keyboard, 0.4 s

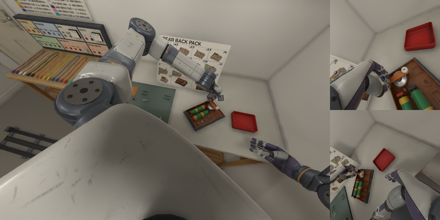R 381 483 101, -74 41 53, 66 60 45, 96, tips 15 -12 123, 21 106 124, 4 106 125, -13 107 122, -28 104 102. L 283 562 397, -1 100 0, -90 -1 -44, 8, tips 16 -35 124, 24 -58 125, 6 -58 125, -10 -41 57, -22 -41 52. Base. Head 47 60. Camera 629, 0 87 49, 100 0 0

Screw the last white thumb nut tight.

L> e16 x8 middle 0 1 0 ring -1 -2 -2 little 0 -1 -1
